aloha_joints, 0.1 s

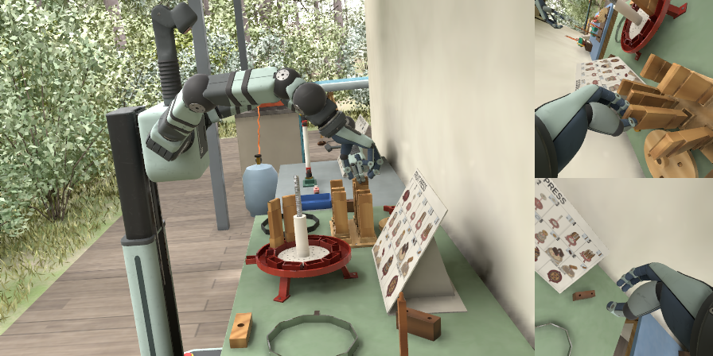R joints 140 48 17 52 35 -42 -69, 577 -546 384, 1 2 -100, 100 0 1, 30, tips 13 18 104, 20 60 105, 5 61 105, -8 34 56. L joints 109 15 26 62 -12 -39 -94, 638 103 199, 27 0 -96, 1 100 0, 7, tips 13 -29 104, 20 -48 105, 6 -49 105, -8 -34 50. Torso joints 755. Base. Camera 466 -1730 686, -8 97 -24, 99 5 -10
[1.894, 0.258, 0.454, 1.075, -0.217, -0.683, -1.649, 0.09, 0.013, -0.029, 0.104, 0.020, -0.048, 0.105, 0.006, -0.049, 0.105, -0.008, -0.034, 0.050, 2.442, 0.845, 0.299, 0.909, 0.615, -0.728, -1.212, 0.37, 0.013, 0.018, 0.104, 0.020, 0.060, 0.105, 0.005, 0.061, 0.105, -0.008, 0.034, 0.056, 0.755, 0.000, 0.000, 0.000]

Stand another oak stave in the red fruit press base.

[1.997, 0.272, 0.468, 1.087, -0.211, -0.776, -1.597, 0.00, 0.014, -0.045, 0.098, 0.018, -0.039, 0.102, 0.005, -0.041, 0.102, -0.008, -0.034, 0.049, 2.443, 0.846, 0.299, 0.910, 0.615, -0.727, -1.212, 0.37, 0.013, 0.018, 0.104, 0.020, 0.060, 0.105, 0.005, 0.061, 0.105, -0.008, 0.033, 0.055, 0.755, 0.000, 0.000, 0.000]
